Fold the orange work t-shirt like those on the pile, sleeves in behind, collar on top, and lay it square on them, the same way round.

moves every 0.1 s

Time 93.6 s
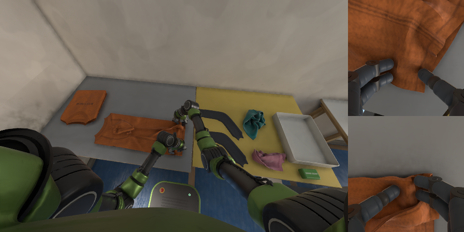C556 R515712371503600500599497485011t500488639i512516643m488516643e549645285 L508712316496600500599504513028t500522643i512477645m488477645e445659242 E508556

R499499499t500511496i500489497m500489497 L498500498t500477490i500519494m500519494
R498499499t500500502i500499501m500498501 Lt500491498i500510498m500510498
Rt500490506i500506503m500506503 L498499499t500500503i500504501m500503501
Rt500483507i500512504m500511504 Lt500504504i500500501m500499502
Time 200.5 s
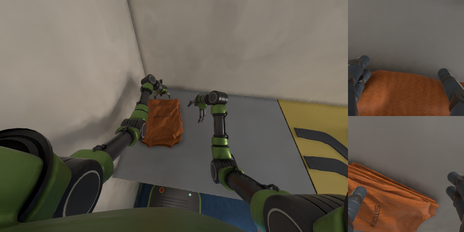C556 R538672369479598500551511415120t500431646i512568647m488568647e559652273 L481688419500595532600501496104t500559651i512438651m488438650e456633316 E508556

L500478500t500505498i500497499m500498499
Rm500501500 L499477499t500514495i500490496m500490496
R499499499t500504501i500496501m500498501 L499479497500499500500t500501499i500498499m500498499
R497500500t500502500i500498500m500498500 L498484495500497500500t500504498i500497498m500497498
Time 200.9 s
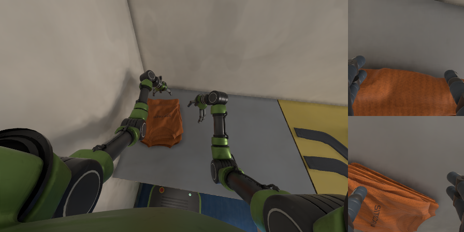C556 R538672369479598500551511415117t500433646i512566647m488568647e559652273 L480680419500595532600501497117t500567647i512433648m488433648e456633316 E508556

R493500502499500499500t500509502i500493502m500493502 L497491493498494500500t500497500i500502500m500502500
R489501504498500498500t500501499i500498499m500499499 L496496491497492500500t500487502i500510502m500510502
R485501507498500498500t500501499m500498499 L494499489496489500500t500499499i500500499m500500499
R482502508498500497500t500501499i500498499 L493500487495486499500t500494501i500505501m500506501
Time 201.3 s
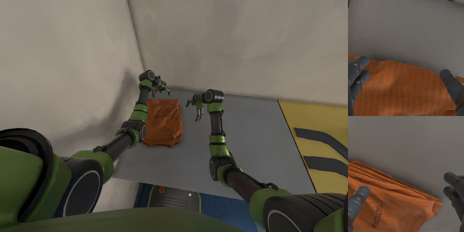C556 R534673371481598498552508415110t500436646i512563647m488564647e558650275 L479678416497596528600501509108t500562647i512437648m488437648e456635314 E508556

R480503509497499497500m500497499 L491500486495484499500t500504498i500497498m500498498
R479502510497499497500t500504501i500496501m500498501 L491500485495483499500t500500498i500500498m500501498
R478503510497500497500t500516502i500487502m500488502 L491500484494483500500i500500498m500501498
R478502510497500497500t500503500i500496500m500496500 L491499485494482500500t500498499i500503499m500504499
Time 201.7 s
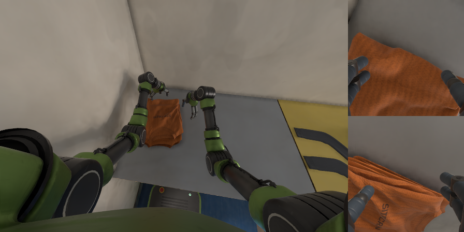C556 R526675375485599494552502415092t500446647i512555648m488557648e554647281 L475679411492598520596501530106t500562646i512438647m488439646e455638310 E508556

R478503509497500497500t500500499i500498499 L491500484494482500500t500496500i500505500m500505500
R479502510498500497500t500499498i500499498m500500498 L491500485495483500500t500495500i500505500m500506500
R479503510498500497500i500497499m500498499 L491500484494483500500t500495500i500505500
R479503509497500497500t500503500i500495500m500496500 L491499485494483499500t500495500i500505500m500506500
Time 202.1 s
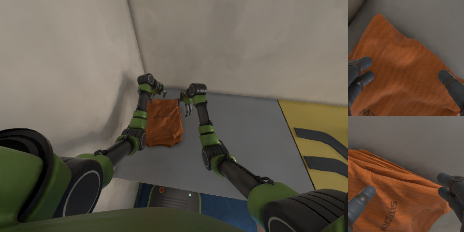C556 R518676379489599490553497415091t500446646i512553646m488555646e550644286 L472679405489599511587504550095t500556646i512444646m488446646e455641306 E508556

R479502509497499497500t500504500m500495500 L491499485494483499500t500495500i500505500
R479502510497499496500t500505500i500495500m500495500 L490500485494483500500t500495500i500505500m500506500
R478503510497500497500i500496500m500495500 L490500485494483500500t500495500i500505500
R478503510497500497500t500505500i500495500m500495500 L491500485495483500500t500495500i500505500m500506500
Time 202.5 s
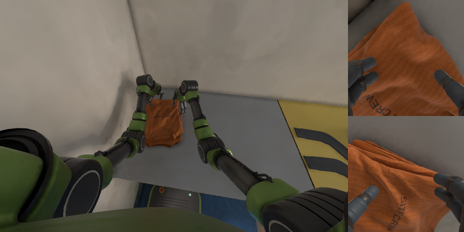C556 R511677382494599485553491416081t500450646i512548646m488549647e545638292 L468679400489599501574508567083t500550646i512449646m488452646e455643304 E508556

R479503509497500497500t500505500i500496500m500495500 L491500485495483500500t500495500i500505500
R479502509498499497500t500505500i500495500m500495500 L491500484494483500500t500495500i500505500m500506500
R480502509498500497500t500505500i500496500m500495500 L491500485494483500500t500495500i500505500
R481502509498500497500t500505500i500495500m500495500 L491499486495484500500t500495500i500505500m500505500
